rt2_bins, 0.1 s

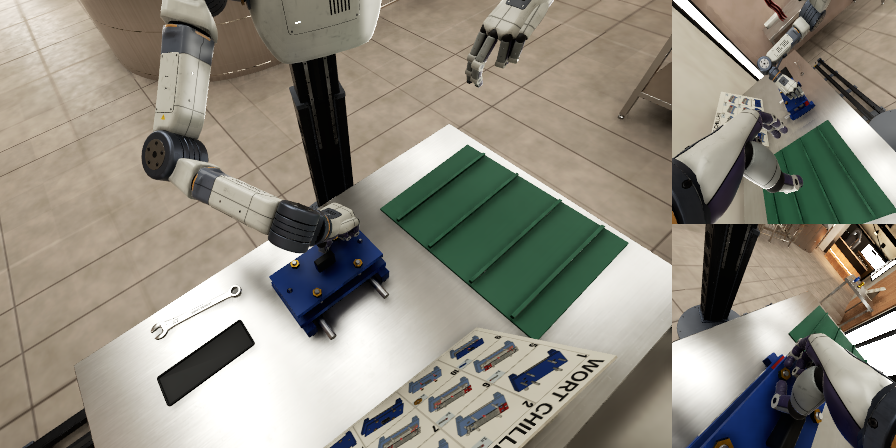R 475 -115 86, 0 0 -100, -63 77 0, 12, tips 17 28 106, 18 66 108, 6 44 74, -10 40 66, -21 39 59. L 388 243 347, 0 0 -100, -37 93 0, 70, tips 15 -5 125, 24 -89 125, 6 -89 125, -10 -40 66, -22 -40 59. Base. Camera 898 -171 745, -57 9 -82, 29 95 -10

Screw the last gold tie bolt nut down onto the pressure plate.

0 128 127 128 128 128 124 241 128 128 128 128 127 127 128 128 128 128 128 128 128 128 128 128 128 128 128 128 128 68 128 128 128 128 128 128 128 128 128 128 128 128 128 128 128 128 128 128
